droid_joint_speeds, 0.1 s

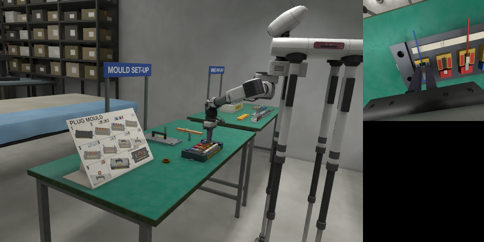R joints -85 97 112 136 101 70 -40, 538 117 61, 0 0 -100, 20 98 0, 11. Torso joints 685. Base. Camera 268 1665 523, 28 -94 -22, -95 -29 6

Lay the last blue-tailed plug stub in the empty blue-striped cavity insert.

[0.02, -0.04, 0.06, -0.03, 0.07, -0.02, -0.01, 1.00, 0.000, 0.000, 0.000, 0.00]
